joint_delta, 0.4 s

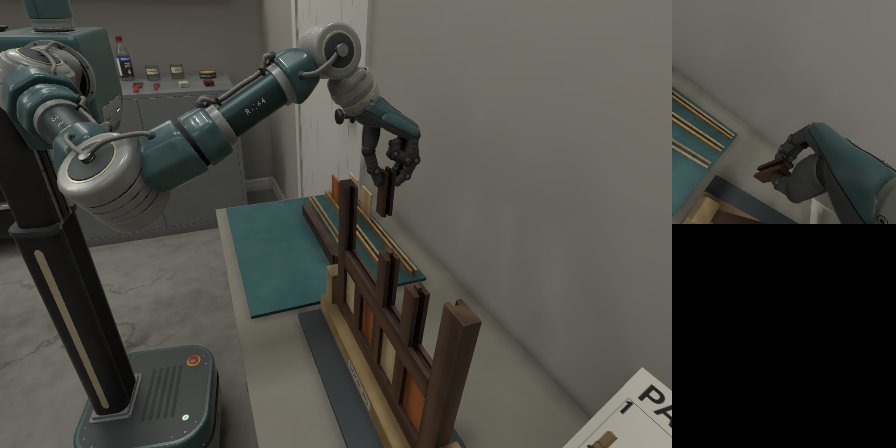R joints 66 58 -41 86 63 -81 7, 629 -362 305, 1 -8 -100, 99 14 0, 15, tips 15 31 124, 23 61 126, 6 61 125, -10 42 56, -22 42 51. Torso joints 746. Base. Camera 425 -944 571, 17 85 -51, 98 -19 1

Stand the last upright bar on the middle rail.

R436627533500598555412485t502515496i499492497m499492497r500500500l500500500 B500500500
